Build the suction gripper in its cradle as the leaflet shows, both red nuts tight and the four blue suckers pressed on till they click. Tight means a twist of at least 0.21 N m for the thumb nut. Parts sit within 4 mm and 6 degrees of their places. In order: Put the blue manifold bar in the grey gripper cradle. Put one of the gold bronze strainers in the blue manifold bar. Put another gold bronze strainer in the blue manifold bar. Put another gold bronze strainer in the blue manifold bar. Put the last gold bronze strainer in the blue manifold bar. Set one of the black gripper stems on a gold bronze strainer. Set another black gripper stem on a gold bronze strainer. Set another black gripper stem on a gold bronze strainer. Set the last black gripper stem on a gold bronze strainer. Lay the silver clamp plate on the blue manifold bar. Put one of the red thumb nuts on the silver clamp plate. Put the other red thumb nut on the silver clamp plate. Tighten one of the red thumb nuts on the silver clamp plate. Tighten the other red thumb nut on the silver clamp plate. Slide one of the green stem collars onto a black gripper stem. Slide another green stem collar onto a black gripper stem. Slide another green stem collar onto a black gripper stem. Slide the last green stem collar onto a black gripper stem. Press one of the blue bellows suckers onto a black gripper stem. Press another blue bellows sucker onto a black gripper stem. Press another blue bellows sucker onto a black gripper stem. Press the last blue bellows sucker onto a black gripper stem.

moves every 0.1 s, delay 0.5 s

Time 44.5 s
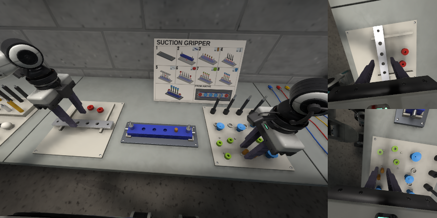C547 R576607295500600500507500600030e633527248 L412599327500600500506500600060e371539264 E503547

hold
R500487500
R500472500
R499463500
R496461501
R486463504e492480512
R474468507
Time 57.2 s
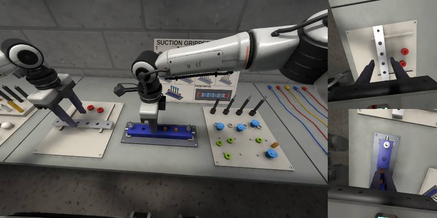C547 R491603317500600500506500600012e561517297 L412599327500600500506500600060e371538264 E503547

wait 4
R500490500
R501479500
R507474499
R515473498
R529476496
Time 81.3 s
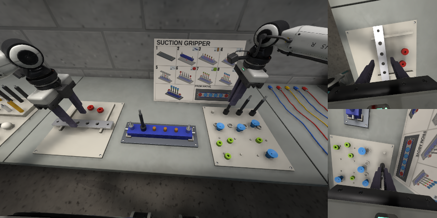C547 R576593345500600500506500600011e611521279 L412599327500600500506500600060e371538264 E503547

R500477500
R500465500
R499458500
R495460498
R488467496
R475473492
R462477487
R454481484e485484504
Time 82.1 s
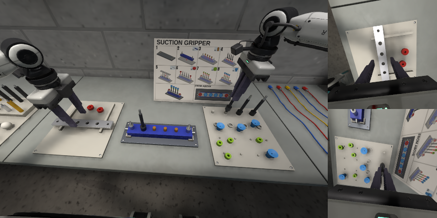C547 R576584345500600500506500600010e610517278 L412599327500600500506500600060e371538264 E503547

R451486483
R450490483
R450493483
R450496483
R449499483
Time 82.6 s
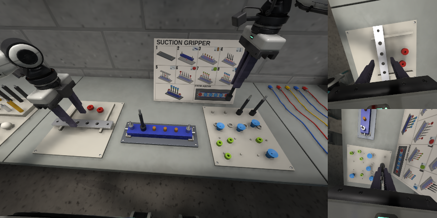C547 R565566342500600500506500600010e606509279 L412599327500600500506500600060e371538264 E503547

R449501483e472491509
R450504483
R450507483
R450510484
R451513484
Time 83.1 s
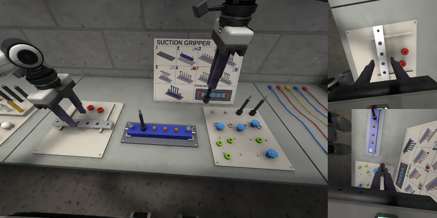C547 R538561332501600500506500600010e594503283 L412599327500600500506500600060e371538264 E503547

R453516484
R460521487
R470525490
R483523494
R494518498
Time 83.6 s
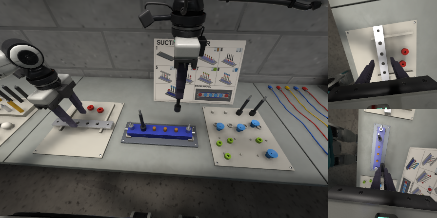C547 R510564323501600500506500600010e577500289 L412599327500600500506500600060e371538264 E503547

R499510500e500501500
hold
hold
hold
hold
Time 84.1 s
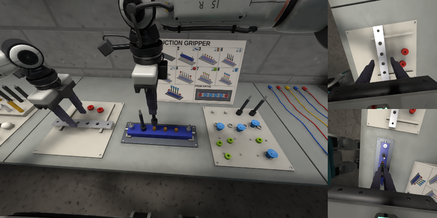C547 R492576316501600500506500600010e562504292 L412599327500600500506500600060e371538264 E503547

R500506500
R500511500
R500513500
R500512501
R500511500
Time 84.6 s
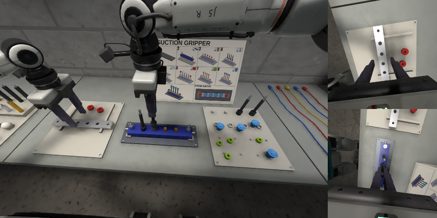C547 R491578316500600500506500600010e562504293 L412599327500600500506500600060e371538264 E503547

R500510500
R500506500
hold
hold
R501501500500500500520
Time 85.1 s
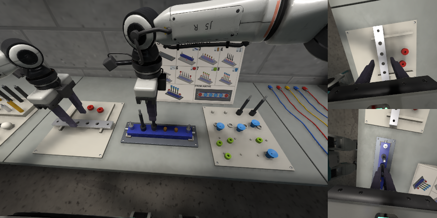C547 R491584317500600500506500600010e562507294 L412599327500600500506500600060e371538264 E503547

hold
hold
R500501500
hold
hold
hold
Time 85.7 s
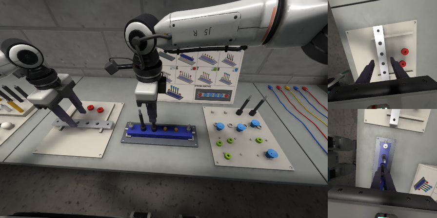C547 R491586317500600500506500600011e562508294 L412599327500600500506500600060e371538264 E503547

hold
R500487500
R500474500
R500465500
R503463501
R514466504
R526470507
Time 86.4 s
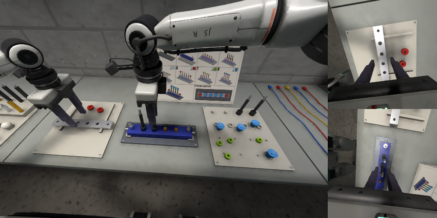C547 R491585316500600500506500600030e562508294 L412599327500600500506500600060e371538264 E503547

R539475510
R548481513
R552485515e537496490
R553488515
R553491515
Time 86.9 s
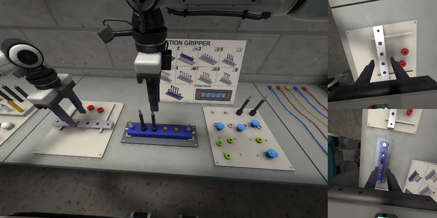C547 R496567318500600500506500600030e565501291 L412599327500600500506500600060e372538264 E503547

R554493515
R554496515
R554498515
R554500515e525506487
R554502515e522505487
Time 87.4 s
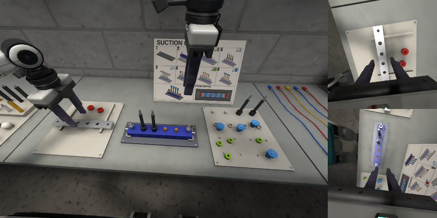C547 R522558325499600500506500600030e584499286 L412599327500600500506500600060e371538264 E503547

R554504515
R553506514
R553509514
R552512515
R548517514
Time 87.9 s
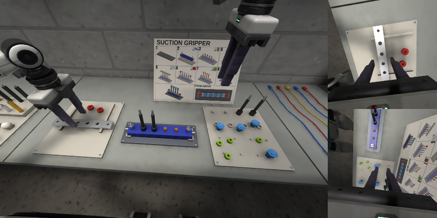C547 R552556333499600500506500600030e601502279 L412599327500600500506500600060e371538264 E503547

R541523512
R527527508
R514529504
R505527501
R501521500e504505498
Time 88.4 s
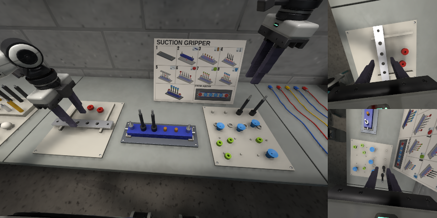C547 R581561342499600500506500600030e610508275 L412599327500600500506500600060e371538264 E503547

R499512500
hold
hold
hold
hold
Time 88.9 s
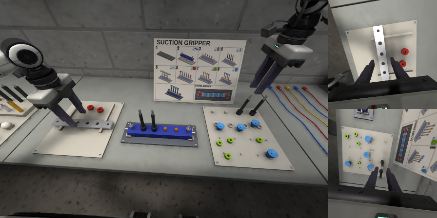C547 R592575344500600500506500600030e615516274 L412599327500600500506500600060e371538264 E503547

R500508500
R500518500
R500525500
R500526500
R500525500
R501522500
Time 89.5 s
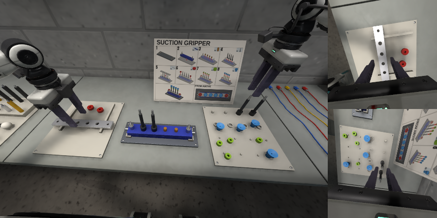C547 R591578344500600500506500600030e615516273 L412599327500600500506500600060e371538264 E503547

R501514500
hold
hold
R499500500500500500470
R500500500
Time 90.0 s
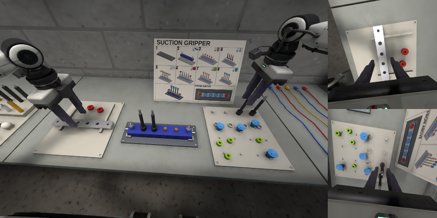C547 R591591344500600500506500600030e616521274 L412599327500600500506500600060e371538264 E503547

R500500500
hold
hold
hold
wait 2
R500489500
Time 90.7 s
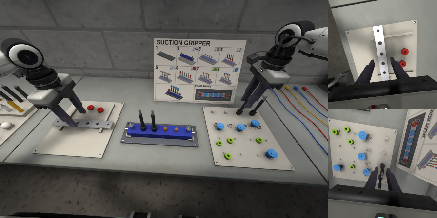C547 R591593344500600500506500600026e617522274 L412599327500600500506500600060e371538264 E503547

R500476500
R500463500
R499457500
R493460498e494481499
R486467495
R472473491
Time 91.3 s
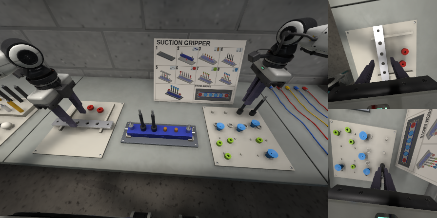C547 R591590344500600500506500600010e617522274 L412599327500600500506500600060e371538264 E503547

R459477487
R452482485
R449487484
R448491483
R448493483e482488509
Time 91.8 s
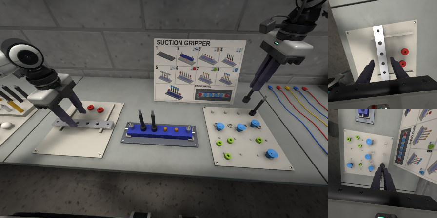C547 R587570343500600500506500600010e614513273 L412599327500600500506500600060e371538264 E503547

R448496483e480488509
R448499484e478490511
R448501484
R447504483
R448507483
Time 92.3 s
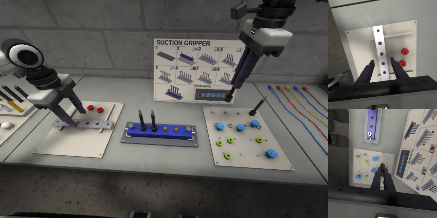C547 R560562334501600500506500600010e608507277 L412599327500600500506500600060e371538264 E503547

R449509484
R449512484
R451516484e466498510
R458522487
R467525490
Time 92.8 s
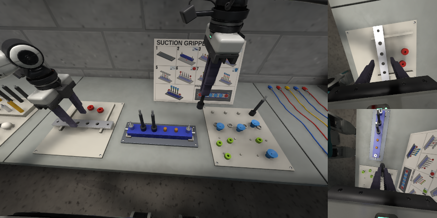C547 R531563325501600500506500600010e595502283 L412599327500600500506500600060e371538264 E503547

R482524494
R493519498
R499510500
hold
R500500500
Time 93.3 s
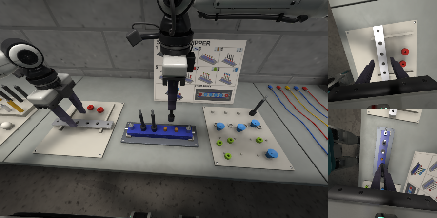C547 R506571317501600500506500600010e577501289 L412599327500600500506500600060e372538264 E503547

hold
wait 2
R500505500
R500511501
R500513501
R500512500
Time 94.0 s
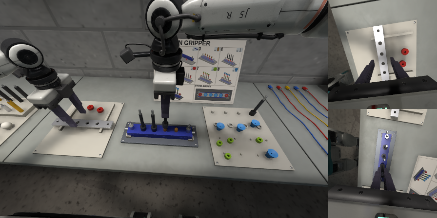C547 R502578316500600500506500600010e573505292 L412599327500600500506500600060e371538264 E503547

R500511500
R500510500
hold
hold
R500501500500500500520
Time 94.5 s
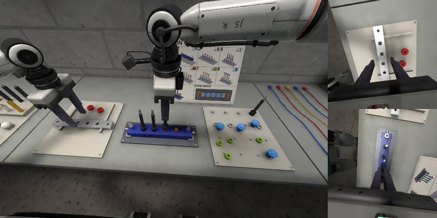C547 R502583316500600500506500600010e573506292 L412599327500600500506500600060e371538264 E503547

hold
hold
hold
hold
hold
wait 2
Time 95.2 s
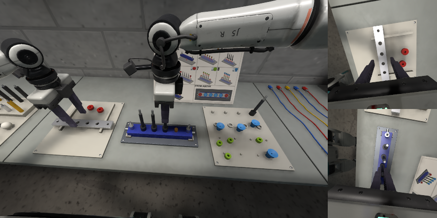C547 R502586316500600500506500600010e573508293 L412599327500600500506500600060e371538264 E503547

R500489500
R500477500
R500468500
R502464500
R510466502
R521471505
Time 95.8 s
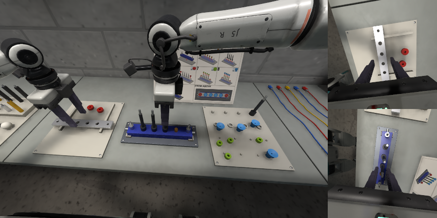C547 R502585316500600500506500600030e573508293 L412599327500600500506500600060e371538264 E503547

R534475509
R544479512e531493487
R549484513
R550488513
R551491514
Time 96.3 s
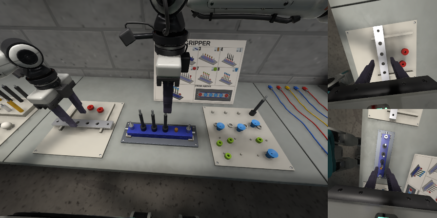C547 R505568317500600500506500600030e575502290 L412599327500600500506500600060e372538264 E503547

R552492514
R552494514
R552496513
R552498513e522505486
R552500514e519504487
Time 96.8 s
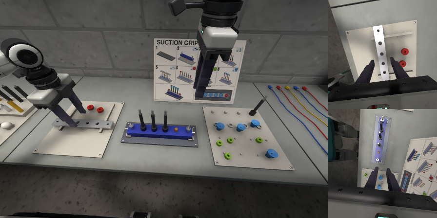C547 R530558323499600500506500600030e591500283 L412599327500600500506500600060e371538264 E503547

R552501514
R552503514
R551506514
R551508514
R551510513
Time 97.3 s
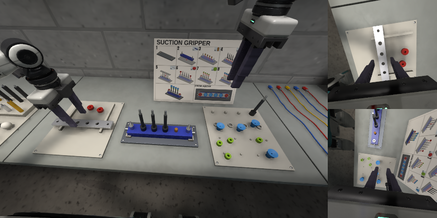C547 R559556331500600500506500600030e606504276 L412599327500600500506500600060e371538264 E503547

R550513513
R544518512
R537522510
R523526506e505508498
R510528503
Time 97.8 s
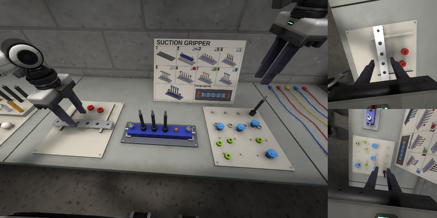C547 R587559338500600500506500600030e614509271 L412599327500600500506500600060e371538264 E503547

R502525501
R500519500
R500510500
hold
hold
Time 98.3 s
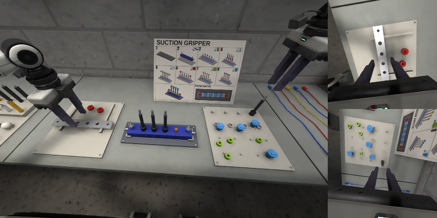C547 R606571343500600500506500600030e617515270 L412599327500600500506500600060e371538264 E503547

hold
hold
R500509500
R500518500
R500524500
R500526500
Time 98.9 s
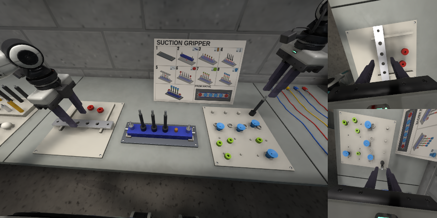C547 R607578343500600500506500600030e619518270 L412599327500600500506500600060e371538264 E503547

R500526500
R500523500
R500513500
R500504500
hold
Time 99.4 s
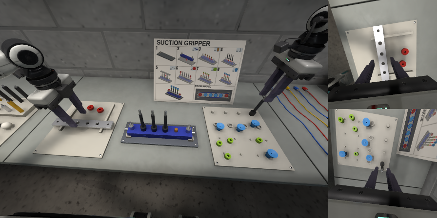C547 R607586343500600500506500600030e620520270 L412599327500600500506500600060e371538264 E503547

R500500500500500500470
hold
hold
hold
hold
hold
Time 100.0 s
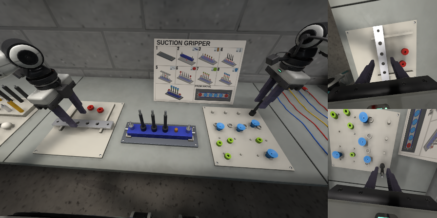C547 R607593343500600500506500600030e621524270 L412599327500600500506500600060e371538264 E503547

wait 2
R500487500
R500472500
R500461500
R499458500
R492462498e494482500
R483468494
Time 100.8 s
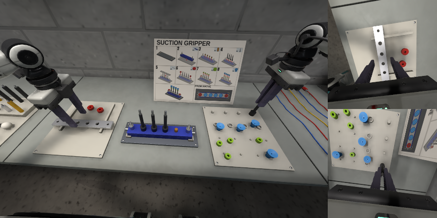C547 R607593343500600500506500600010e621524270 L412599327500600500506500600060e371538264 E503547

R468473490
R456478487
R450484485
R447488484
R447491484
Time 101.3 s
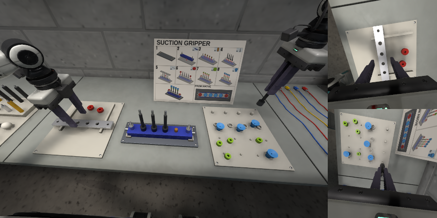C547 R605574343500600500506500600010e619517270 L412599327500600500506500600060e371538264 E503547

R447493484e487488507
R446497484
R446499484
R446501484
R446504484
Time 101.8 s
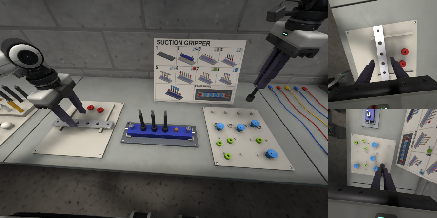C547 R582563336501600500506499600010e616511270 L412599327500600500506500600060e371538264 E503547

R447507484e476492514
R447509484
R448511485
R450515485
R455521487
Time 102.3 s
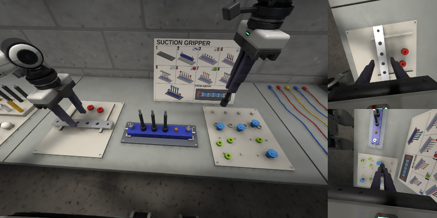C547 R553561327501600500506500600010e606505276 L412599327500600500506500600060e371538264 E503547

R463525489
R478524493
R491520497
R498511500e500502501
R501504500
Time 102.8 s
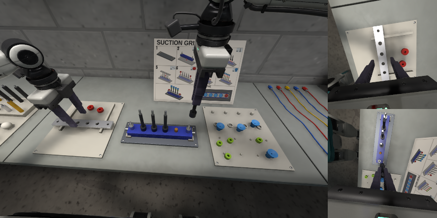C547 R524567318501600500507500600010e590503285 L412599327500600500506500600060e371538264 E503547

hold
hold
hold
R500505501
R500511501
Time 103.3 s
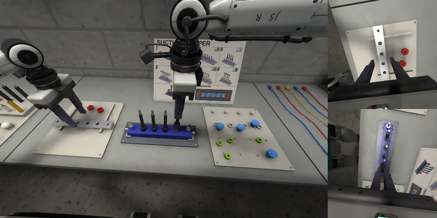C547 R513578315500600500506500600010e583506290 L412599327500600500506500600060e371538264 E503547

R500513500
R500512500
R500511500
R500510500
hold
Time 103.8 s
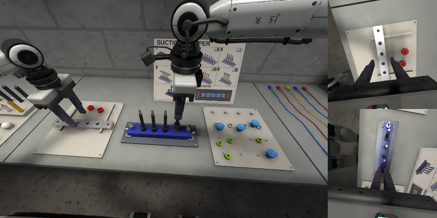C547 R513580315500600500506500600010e583506290 L412599327500600500506500600060e371538264 E503547

hold
R500501500500500500520 L500509501500501500500
L500518501
L501524500
L500524500
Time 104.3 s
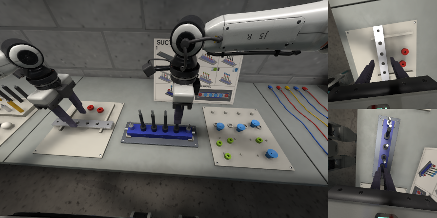C547 R513586315500600500506500600010e583509291 L412599327500600500506500600060e371538264 E503547

L500515500
hold
L500500500
L500500500500500500460
L500500500500500500460
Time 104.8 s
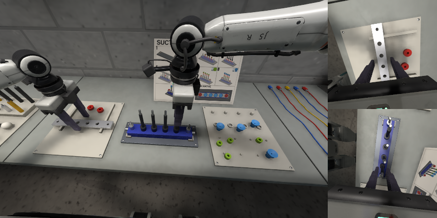C547 R513586315500600500506500600030e583509291 L412607327500600500507500600060e372540264 E503547

L500500500500500500460
hold
L500500500500500500460
hold
hold
hold
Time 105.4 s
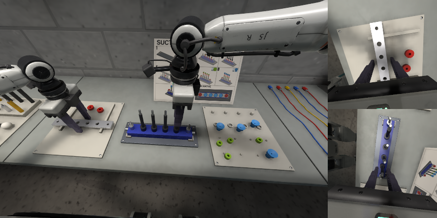C547 R513586315500600500506500600030e583509291 L412609327500600500507500600051e372541264 E503547

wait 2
R500490500 L500488500
R500478500 L500474500
R500466500500499500500 L501459500
R502461500500497500514 L504450500
R510463498500492500500 L514449498
R521468498500486500500 L525453497
R532474497500483500500e525493486 L537459496e514485523
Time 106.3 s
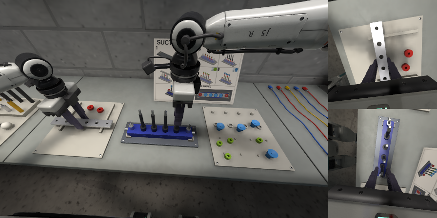C547 R513583315500600500506500600030e583509290 L412606327500600500507500600035e372540263 E503547

R539480496500482500500e531497483 L544466495e518483526
R543485495500482500500e533502483 L548472494e522480525
R545488495499482499500 L551476494e523474524
R546491495499482499500 L553480494e526472523
R546494495500481499500 L553483493e528472521
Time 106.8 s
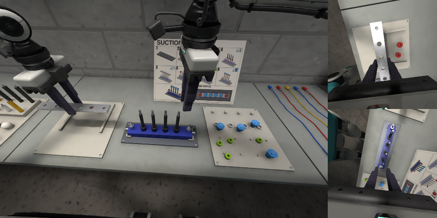C547 R519564315500600501491499600039e587502286 L420581326500600501507499600035e374535268 E503547

R546498495500481499500 L554485493e532476522
R546501495499482499500 L554488493e536482523
R546504495499482500500 L555492493e538487522
R546506495500482500500 L555495493e540489520
R545509495500482499500 L555498493e544491519
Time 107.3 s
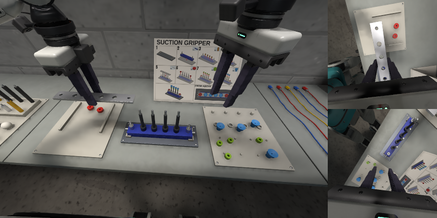C547 R543557312500600500457499590044e606503276 L448567323499600500507500600035e386522282 E503547

R544513495500481499500 L554503494e543494516
R540519496500482499500 L546511495e537500513
R534524497500483499500 L535517496e527503509
R521529498500487499500 L519519497
R510531499500491499500 L507517499
